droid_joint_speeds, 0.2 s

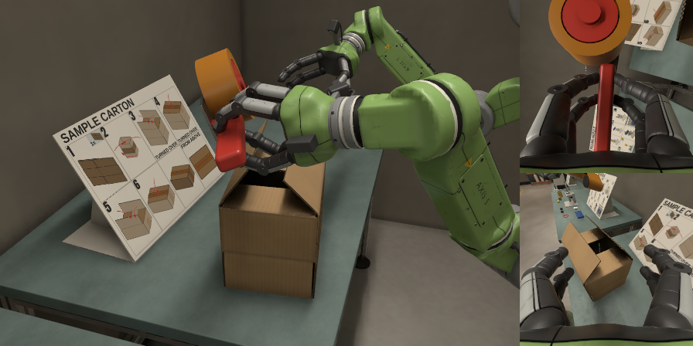R joints 21 -20 63 88 106 -118 81, 522 -118 308, 49 79 -37, 85 -53 0, 109, tips 18 -63 147, 18 62 147, -18 62 147, -18 -62 147. L joints 34 -4 50 100 83 -101 15, 588 300 391, 90 -34 -26, -31 -10 -95, 15, tips 18 16 145, 18 -15 145, -18 -16 145, -18 15 145. Torso joints 662. Base. Camera 452 887 651, 15 -87 -47, -99 -17 -1

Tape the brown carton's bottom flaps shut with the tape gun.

[0.00, 0.00, 0.00, 0.00, 0.00, 0.00, 0.00, 0.13, 0.000, 0.000, 0.000, 0.000, 0.000, 0.000, 0.000, 0.000, 0.000, 0.000, 0.000, 0.000, 0.22, 0.43, -0.21, -0.21, 0.55, 0.00, -1.12, 1.00, 0.000, 0.000, 0.000, 0.000, 0.000, 0.000, 0.000, 0.000, 0.000, 0.000, 0.000, 0.000, 0.000, 0.000, 0.000, 0.00]
